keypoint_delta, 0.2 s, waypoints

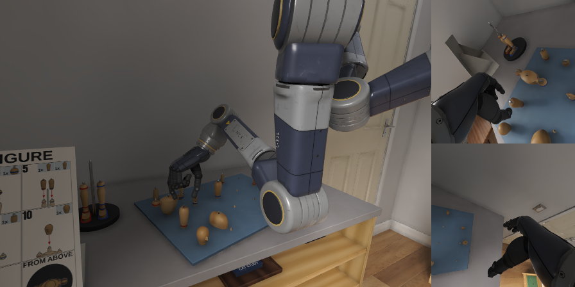R 323 25 835, 0 100 0, -19 0 98, 96, tips 15 -12 123, 21 106 124, 4 106 125, -13 107 122, -28 104 102. L -75 286 603, 3 99 -13, 98 0 22, 23, tips 15 -20 124, 15 -73 125, 7 -43 74, -10 -40 66, -21 -39 60. Base. Camera 394, 1 22 97, 100 -4 0

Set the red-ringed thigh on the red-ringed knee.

R500500500 L499524497495500499504500501t500500500i500500500m500500500r500500499l499499499 B500500500
